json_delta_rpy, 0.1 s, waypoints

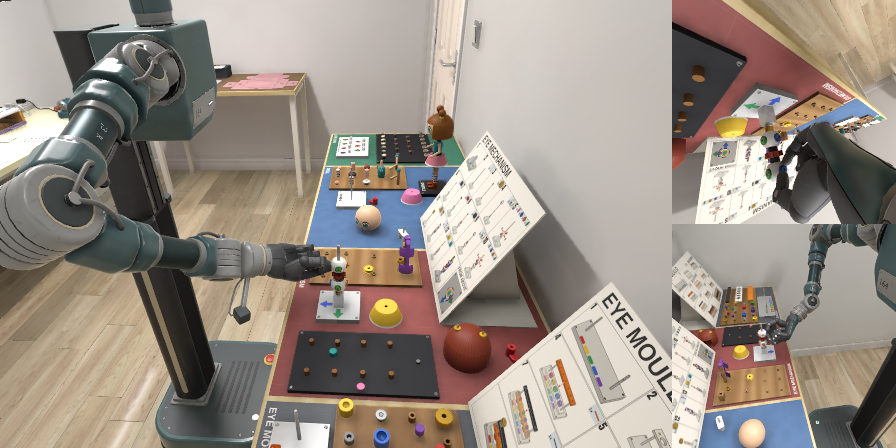R 398 -199 110, 99 12 10, 0 67 -74, 3, tips 17 33 107, 18 57 107, 7 45 63, -10 43 57, -22 41 51. Base. Camera 473 -872 615, -8 85 -52, 100 8 -4

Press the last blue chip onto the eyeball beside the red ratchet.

{"arm": {"position": {"x": 1.7, "y": -0.3, "z": 0.3}, "rotation": {"roll": 0.3, "pitch": 0.3, "yaw": -0.3}, "grip": 0.00, "thumb": {"thumb_x": 0.8, "thumb_y": 7.1, "thumb_z": -3.2}, "index": {"index_x": 0.8, "index_y": -6.3, "index_z": -3.2}, "middle": {"middle_x": 0.0, "middle_y": 0.1, "middle_z": 0.0}, "ring": {"ring_x": 0.1, "ring_y": -0.1, "ring_z": -0.3}, "little": {"little_x": 0.5, "little_y": -0.8, "little_z": 1.4}}, "base": {"forward": 0.1, "left": -0.1, "turn_left": 0.0}}
